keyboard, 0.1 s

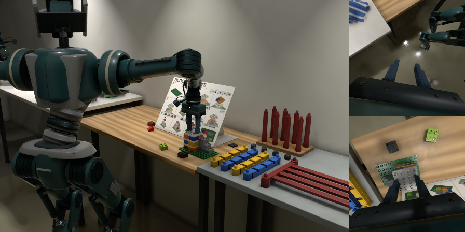R 82 485 1463, 1 100 0, -66 0 75, 42. L -848 264 1777, 35 94 -1, -4 1 -100, 40. Base. Camera 584, 0 28 96, 100 1 0

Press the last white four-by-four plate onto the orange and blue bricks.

R> a1 r8 s3
